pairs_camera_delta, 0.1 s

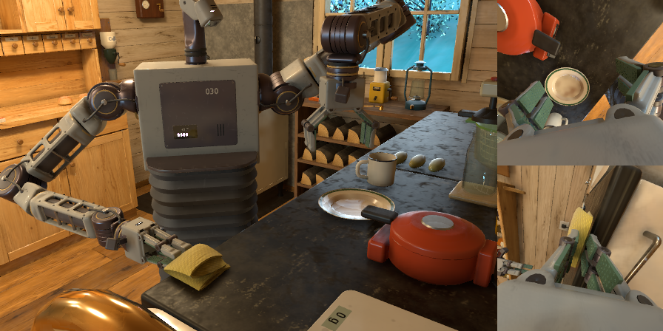R -146 188 884, 80 18 -58, 3 94 34, 16. L 194 -41 919, 2 94 34, -99 6 -10, 112. Camera 1383, -3 -94 -34

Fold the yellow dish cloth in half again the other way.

R: position x=+0 y=+1 z=+0 rotation rx=+0.8 ry=-0.3 rz=+0.8 grip=-2 | L: position x=+0 y=+0 z=+0 rotation rx=+0.0 ry=+0.0 rz=-0.1
